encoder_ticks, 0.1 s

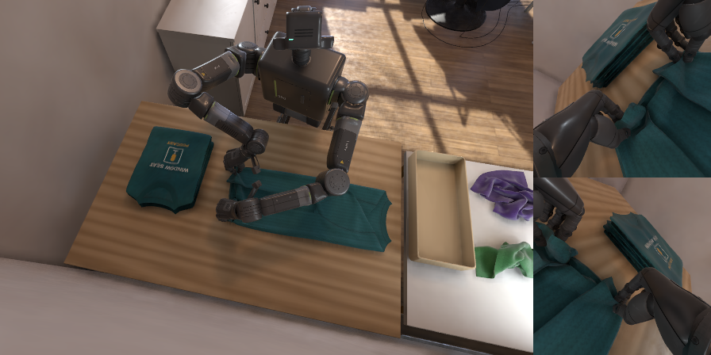R joints 119 13 -119 116 -98 94 -24, 425 -94 22, 0 0 -100, 55 -83 0, 1, tips 17 34 125, 22 50 126, 8 51 126, -13 47 122, -28 49 110. L joints 83 14 -71 63 94 -68 -42, 588 -24 17, 0 0 -100, -10 100 0, 3, tips 14 -33 124, 22 -50 126, 5 -51 125, -13 -49 122, -27 -49 109. Torso joints 192. Base. Camera 795 258 1070, -35 -19 -92, -46 89 -1
3396,2198,695,3371,930,3118,1776,1,17,34,125,22,50,126,8,51,126,-13,47,122,-28,49,110,2995,2206,1245,2766,3112,1276,1566,3,14,-33,124,22,-50,126,5,-51,125,-13,-49,122,-27,-49,109,192,0,0,2048

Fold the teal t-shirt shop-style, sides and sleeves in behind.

3396,2198,694,3370,930,3118,1776,0,20,71,106,18,28,114,5,40,120,-12,47,121,-28,49,110,2991,2205,1244,2764,3112,1277,1563,0,20,-71,106,19,-28,115,5,-41,120,-13,-47,122,-27,-49,109,191,0,0,2048
